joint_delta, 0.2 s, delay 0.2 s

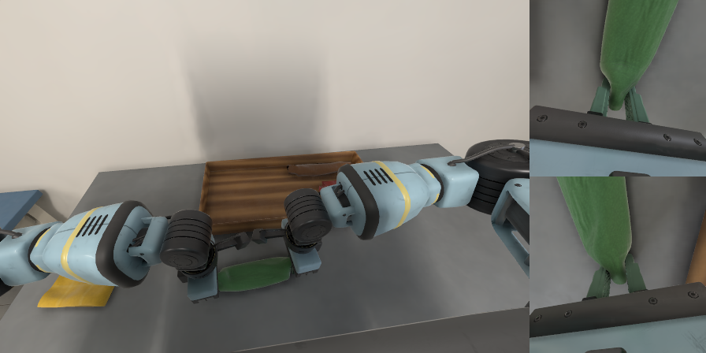R joints 105 33 -105 123 76 -78 -4, 356 -106 12, 0 0 -100, 99 11 0, 22. L joints 89 31 -89 125 69 -92 10, 334 91 12, 0 0 -100, -99 -10 0, 22. Torso joints 454. Base. Head -7 45. Camera 165 -10 512, 71 -9 -70, -12 -99 0

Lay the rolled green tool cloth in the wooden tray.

R498502500499500503497491 L498499499499501502500491 B500500500 E501500
